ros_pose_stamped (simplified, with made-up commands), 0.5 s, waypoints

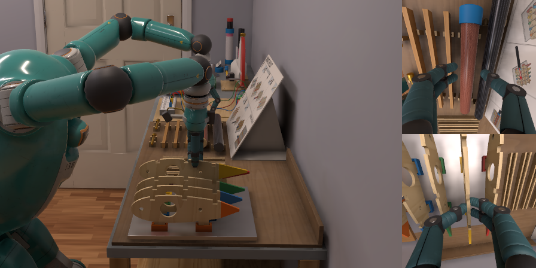R 489 -170 127, -1 11 -99, 0 99 11, 0, tips 0 -10 144, 12 7 146, -12 7 146. L 507 422 95, 3 0 -100, 100 1 3, 42, tips 0 30 146, 12 -29 147, -12 -29 147. Base. Camera 504 -1585 628, 0 96 -29, 100 0 1
right_pose: {position: {x: 0.4887, y: -0.1697, z: 0.1274}, orientation: {x: -0.001, y: -0.998, z: -0.055, w: 0.005}}
right_gripper: {position: 0.0000}
right_thumb: {thumb_x: 0.0000, thumb_y: -0.0097, thumb_z: 0.1443}
right_index: {index_x: 0.0115, index_y: 0.0069, index_z: 0.1462}
right_middle: {middle_x: -0.0115, middle_y: 0.0070, middle_z: 0.1458}
left_pose: {position: {x: 0.5066, y: 0.4223, z: 0.0954}, orientation: {x: 0.703, y: 0.711, z: 0.011, w: 0.011}}
left_gripper: {position: 0.0422}
left_thumb: {thumb_x: 0.0000, thumb_y: 0.0304, thumb_z: 0.1459}
left_index: {index_x: 0.0115, index_y: -0.0289, index_z: 0.1468}
left_middle: {middle_x: -0.0115, middle_y: -0.0289, middle_z: 0.1468}
base: {forward: 0.0000, left: 0.0000, turn_left: 0.000}

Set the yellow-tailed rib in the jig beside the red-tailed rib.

right_pose: {position: {x: 0.4905, y: -0.1682, z: 0.1143}, orientation: {x: -0.001, y: -0.998, z: -0.057, w: 0.011}}
right_thumb: {thumb_x: 0.0000, thumb_y: 0.0173, thumb_z: 0.1283}
right_index: {index_x: 0.0115, index_y: -0.0161, index_z: 0.1332}
right_middle: {middle_x: -0.0115, middle_y: -0.0148, middle_z: 0.1342}
left_pose: {position: {x: 0.5066, y: 0.4223, z: 0.0953}, orientation: {x: 0.703, y: 0.711, z: 0.011, w: 0.011}}
left_gripper: {position: 0.0426}
left_thumb: {thumb_x: 0.0000, thumb_y: 0.0303, thumb_z: 0.1459}
left_index: {index_x: 0.0115, index_y: -0.0290, index_z: 0.1469}
left_middle: {middle_x: -0.0115, middle_y: -0.0290, middle_z: 0.1469}
base: {forward: -0.0001, left: 0.0001, turn_left: 0.000}
